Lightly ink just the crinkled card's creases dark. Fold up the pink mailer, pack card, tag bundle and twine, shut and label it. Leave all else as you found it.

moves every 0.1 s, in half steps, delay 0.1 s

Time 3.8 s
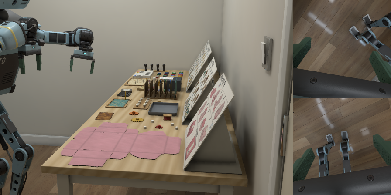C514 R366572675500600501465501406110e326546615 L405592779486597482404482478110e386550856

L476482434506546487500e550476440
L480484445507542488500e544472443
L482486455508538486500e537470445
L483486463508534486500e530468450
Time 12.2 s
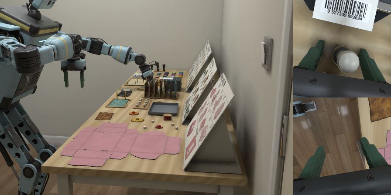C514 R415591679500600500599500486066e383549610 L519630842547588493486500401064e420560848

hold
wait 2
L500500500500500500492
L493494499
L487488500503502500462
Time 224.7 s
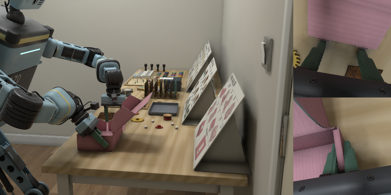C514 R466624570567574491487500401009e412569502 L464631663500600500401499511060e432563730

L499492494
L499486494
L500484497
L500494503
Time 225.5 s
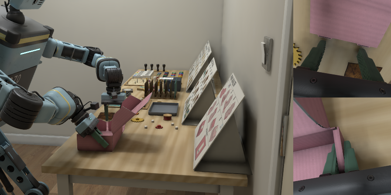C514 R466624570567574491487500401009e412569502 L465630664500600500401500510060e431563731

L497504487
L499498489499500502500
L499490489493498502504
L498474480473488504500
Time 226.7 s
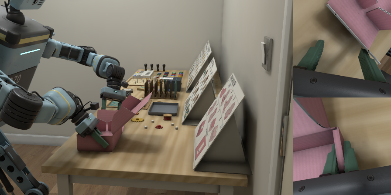C514 R466624570567574491487500401009e412569502 L461621653492586449416467457066e420563741

L482488465479444545487
L482488462481446546500
L484488462484450546500
L487488456487460538500
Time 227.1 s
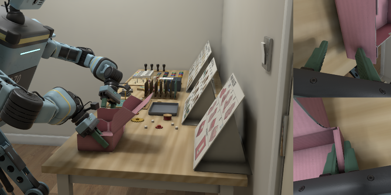C514 R466624570567574490486500401009e412569502 L457619646492573433455437437053e417564743

L490490448492472529500e519508482
L495492445504480521500
L499494448517484514500
L498498452539492503500
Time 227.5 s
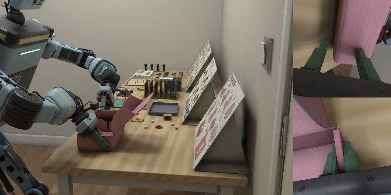C514 R466624570567574490486500401009e412569502 L455616635492568427487427433053e421566740

L501502457558498495496
L507506462569498491500
L508510468573498489492
L508516483570500490500
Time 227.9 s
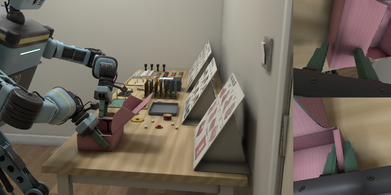C514 R466624570567574490486500401009e412569502 L455616626494590456490456411049e437564723

L507522498563500492486e553474386
L504530508541500494500
L505534509518500494500
L515530510503500480500
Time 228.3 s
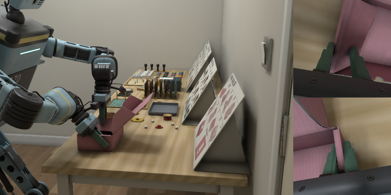C514 R466624570567574491486500401009e412569502 L457621624500600499489499401029e449560700

L527516504496500461500
L534508502495500452500
L536504500495500452500
L534504499493500451500e497508503
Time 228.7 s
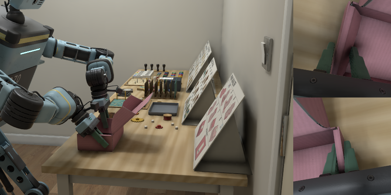C514 R466624570567574490486500401009e412569502 L461624625524597498489500401029e449561701

L534504499493500451500e497510500
L534500499495500452500
L530500501495500455471
L518502507497500472500
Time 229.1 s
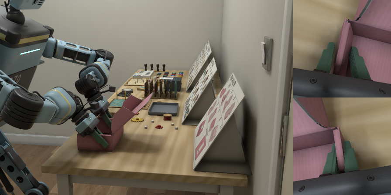C514 R466624570567574490486500401009e412569502 L469624624556583494489500401029e448564702

L510504513499498489500
hold
L507508513
hold
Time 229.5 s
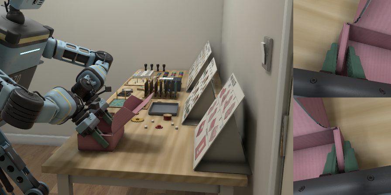C514 R466624571567574490486500401009e412569503 L470624624566574489488497401017e447566703

L507510511507496501500
hold
hold
hold
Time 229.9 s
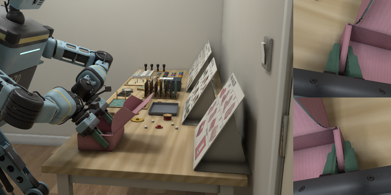C514 R466624570567574490486500401009e412569503 L470624625567574490488497401010e446566704

L505512507506496502497
L505520507
L505530507
L505536507503496503506
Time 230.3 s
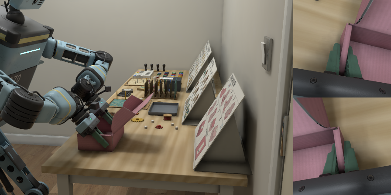C514 R466624570567574490485500401009e412569503 L470624625567573490488498401011e446566703

L503534505
L503524505
L503528505
L505532507
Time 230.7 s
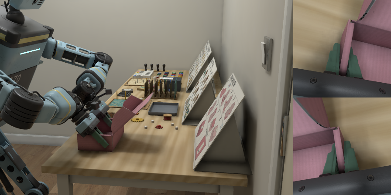C514 R466624570567574490486500401009e412569503 L470627625566575491488499401010e446567703

L505534507
L505536507
L506536505
L506536505
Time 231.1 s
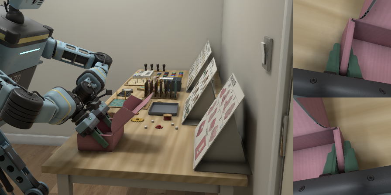C514 R466624570567574490486500401009e412569503 L470628625564576491488499401010e446568703

L506536505
L508538506
hold
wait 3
R500506500500496500506
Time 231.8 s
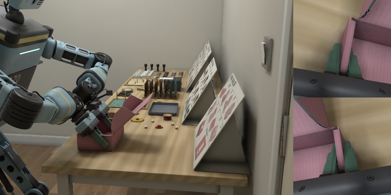C514 R465624570567574490485500401009e412569503 L470628625564577491488499401010e446568703

R500518500
R500526500
R500532500502498501506
R501532498502496501500
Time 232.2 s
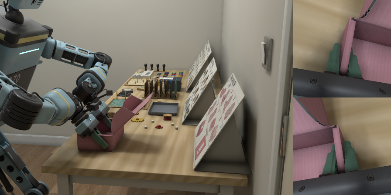C514 R465626570567574490486499401010e412570503 L470628625564577491488499401010e446568703

R501532498
R503536500
R503536500
R504538498
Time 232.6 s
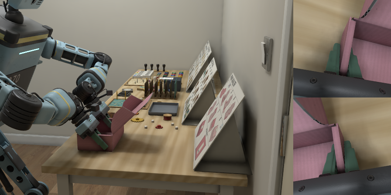C514 R465626570565575490485500401010e412571503 L470628625564577491488499401010e446568703

R504538498
R504538498
R504538498
hold
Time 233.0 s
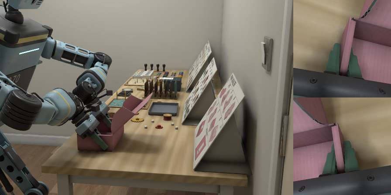C514 R465627570565576491486500401010e412571503 L470628625564577491488499401010e446568703

hold
hold
R504532498498496493490 L508526506502496491524
R504524498 L508518506
R504516498 L506508505
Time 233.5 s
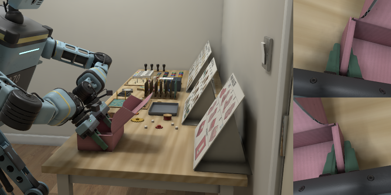C514 R465627570565576490486500401009e412571503 L470628625564577492488499401019e446568703

R506510499 L507500503
L507492503
L502480504501502498506
L479454504505506517500e509462508
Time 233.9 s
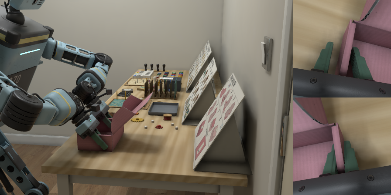C514 R465627571565576491486500401009e412571503 L471627626565575493490500401034e446568703

R504510495 L455432505510508536526e515440510
L451422510513514544500
R504510495 L460424514516522544500
L487436520520538536500
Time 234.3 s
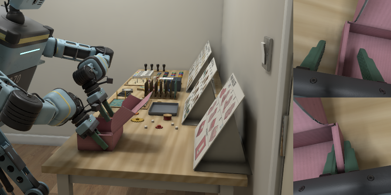C514 R465627571565576492487500401009e411571502 L463613627548588494483503402066e448557705

L516448525520556529500
L530454529520566523500
L535456530519568521500
L539458529519568521500
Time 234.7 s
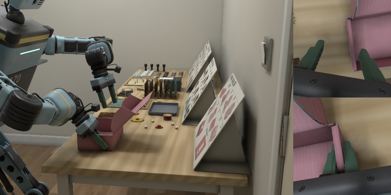C514 R465627571565576492487500401009e411571502 L465601632525597494447509416066e448546712

L545460524518566519540e503464497
L560464515515564517540
L574468503510562513538
L587472491507558508500
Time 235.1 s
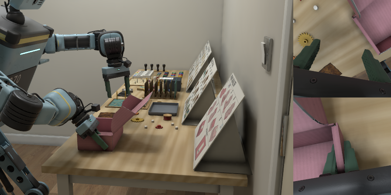C514 R465627571565576492487500401009e411571502 L477591638507600498409506458094e449538710

L595476481505558507500
L594478476505558507500
L583482470503554505500e520484418
L553490450503534503500
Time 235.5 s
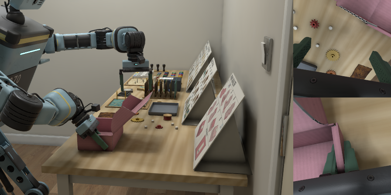C514 R465627571565576492487500401009e411571502 L494586635501600499400501495110e452536699

L521496432
L500502420
L492502417
L491502416498500499500
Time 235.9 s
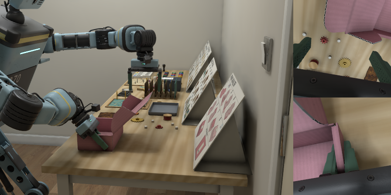C514 R465627571565576492487500401009e411570503 L501584619499600500401499510110e455535677

L491502421
L495502452e497494456
L498502483
hold
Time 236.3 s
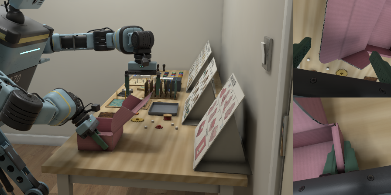C514 R465627571565576492487500401009e411570503 L499584606499600500401499511110e454534668

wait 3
L501502498
hold
hold
L517506498500500500460
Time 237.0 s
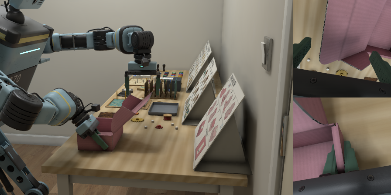C514 R465627571565576492487500401009e411570503 L499584606500600500401500510110e454534668

L532512495501502498460
L539514493501502498465
L536514493500500500460
L518514497500500500472
